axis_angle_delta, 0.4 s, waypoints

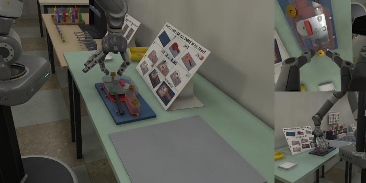R 420 232 950, 0 1 -100, -98 -20 0, 35, tips 0 -30 176, 30 125 157, 0 28 178, -30 125 157. Base. Camera 608 -770 1450, -6 86 -51, 99 12 9

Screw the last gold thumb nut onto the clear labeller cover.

position: -0.2 0.1 -0.3; rotation: -0.03 0.07 -1.00 0.3; gripper: 2.0; thumb: 0.0 0.8 0.0; index: 0.0 0.0 0.0; middle: 0.0 -1.0 0.0; ring: 0.0 0.0 0.0
